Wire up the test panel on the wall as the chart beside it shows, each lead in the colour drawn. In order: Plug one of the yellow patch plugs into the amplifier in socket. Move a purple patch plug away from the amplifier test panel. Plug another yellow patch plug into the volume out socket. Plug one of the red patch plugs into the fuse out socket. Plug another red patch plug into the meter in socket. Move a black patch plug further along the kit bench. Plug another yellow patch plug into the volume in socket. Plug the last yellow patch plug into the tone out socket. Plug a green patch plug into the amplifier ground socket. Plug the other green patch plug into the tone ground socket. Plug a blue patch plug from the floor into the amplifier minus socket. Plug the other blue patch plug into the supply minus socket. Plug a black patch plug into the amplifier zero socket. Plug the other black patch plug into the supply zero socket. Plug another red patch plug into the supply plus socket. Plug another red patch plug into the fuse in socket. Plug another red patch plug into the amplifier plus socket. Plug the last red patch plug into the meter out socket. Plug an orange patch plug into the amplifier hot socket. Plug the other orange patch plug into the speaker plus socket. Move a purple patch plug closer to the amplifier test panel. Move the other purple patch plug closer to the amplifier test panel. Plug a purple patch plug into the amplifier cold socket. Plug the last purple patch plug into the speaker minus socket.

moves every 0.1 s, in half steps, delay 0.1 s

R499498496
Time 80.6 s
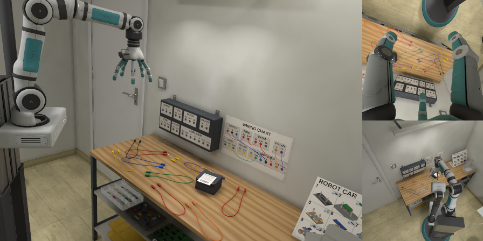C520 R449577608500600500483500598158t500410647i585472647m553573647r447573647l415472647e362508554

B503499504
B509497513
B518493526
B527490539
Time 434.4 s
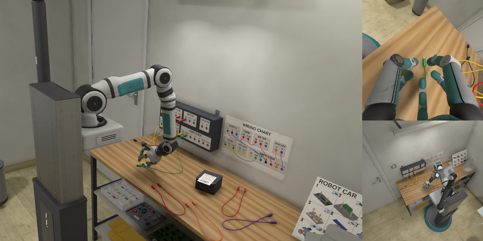C520 R463712650437564543570524568042t500471647i527491647m516523647r483524646l471491646e481574607

R485516527500470500500
R485516529500470500500
R485516529500472500500
R485516527502472499500
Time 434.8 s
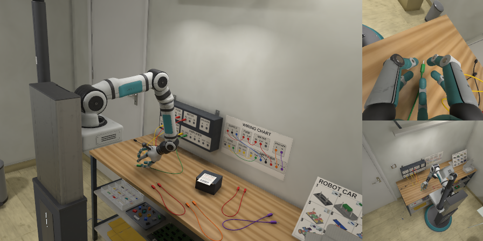C520 R459716656428564527552524582042t500471647i527491647m516523647r483524646l471491646e477581615

R486516526502472499500
R487516522500474500500
R487518518500480500500
R491520510500490500500
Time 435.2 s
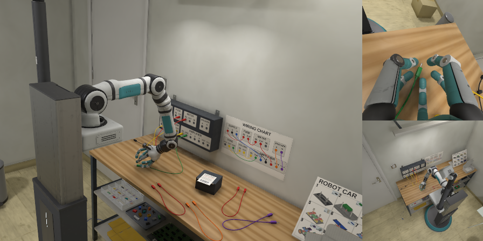C520 R456721661424564513536524590042t500471647i527491647m516523647r483524646l471491646e473589621

R494520502500496500500
R495516498
R497512499
Rr497502501l498501501
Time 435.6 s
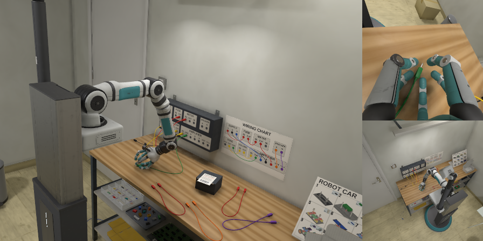C520 R456724662424564511534524591040t500471647i527491647m516523647r485523645l474489646e472592622

Rr494504503l494503502
Rr490506504l491505504
Rr486508505l488507504
Rt500492500i508498500m505507500r498494502l505510501
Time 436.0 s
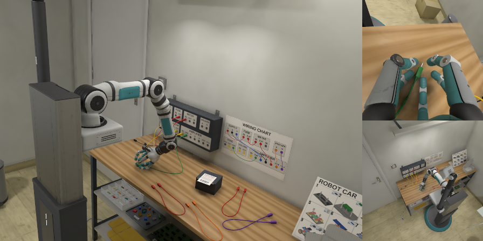C520 R456724662425565511534524591041t500471647i527491647m516523647r484524647l473489647e472592622

Rr502488501l508510501
Rr502488500l508510500
Ri503499500r502488500l509507500
Rr502487499l510506499
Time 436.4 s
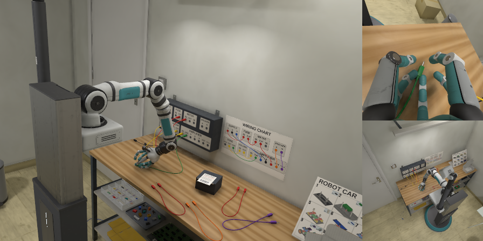C520 R456725662424564511534524591046t500464647i535489647m521529647r489517649l481495649e472593622

Rr501487499l510506499
Rr499486498l509507498
hold
hold
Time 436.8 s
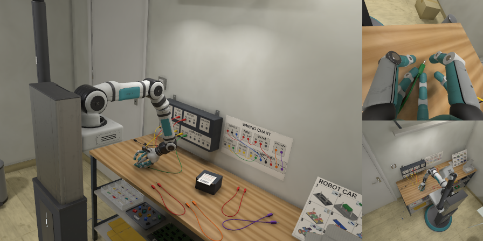C520 R455725662424564511534524591043t500463647i535489647m521530647r492514651l485491651e472593622

hold
Rr507489493l511508493
Rr507488492
hold
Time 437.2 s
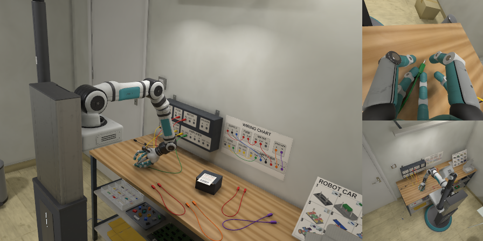C520 R455725662424564511534524591042t500463647i535489647m521530647r497513649l490491649e472593622

Rr499490496l504508497
Rr496491498l502509498
hold
Rl504509497
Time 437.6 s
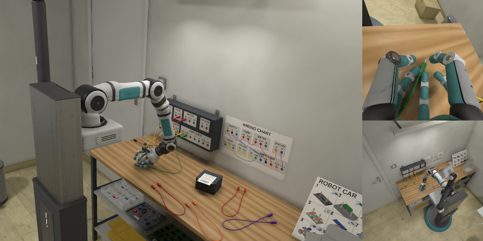C520 R455725662424564511534524591041t500464647i535489647m521530647r497512648l490490649e472593622

hold
hold
R499484498
R499468498
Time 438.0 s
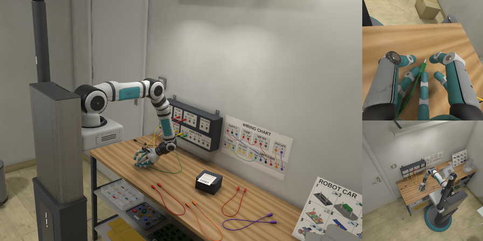C520 R455724662424564511534524591041t500464647i535489647m521530647r497512648l490490649e472592622

R501454497
R501444497
R499442498
R499446498
